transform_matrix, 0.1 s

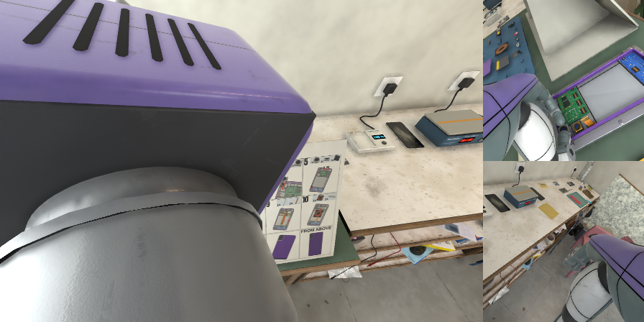R 355 -11 1266, 0 0 -100, 100 0 0, 96, tips 15 -12 123, 21 106 124, 4 106 125, -13 107 122. L -145 429 881, -16 -2 -99, -97 19 16, 2, tips 17 -33 106, 18 -58 108, 6 -43 71, -10 -40 63. Base. Head 70 50. Camera 66 73 1397, 22 61 -76, 94 -34 0
right matrix: -0.001 1.000 0.000 0.355 1.000 0.001 0.003 -0.011 0.003 0.000 -1.000 1.266; gripper: 0.096; thumb: 0.015 -0.012 0.123; index: 0.021 0.106 0.124; middle: 0.004 0.106 0.125; ring: -0.013 0.107 0.122
left matrix: -0.181 -0.970 -0.164 -0.145 -0.982 0.187 -0.020 0.429 0.050 0.158 -0.986 0.881; gripper: 0.002; thumb: 0.017 -0.033 0.106; index: 0.018 -0.058 0.108; middle: 0.006 -0.043 0.071; ring: -0.010 -0.040 0.063
base: 0.000 0.000 0.000
head: 1.226 0.867

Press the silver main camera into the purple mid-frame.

left matrix: -0.180 -0.969 -0.169 -0.145 -0.982 0.186 -0.018 0.429 0.049 0.162 -0.986 0.880; gripper: 0.000; thumb: 0.017 -0.035 0.106; index: 0.018 -0.057 0.108; middle: 0.006 -0.043 0.072
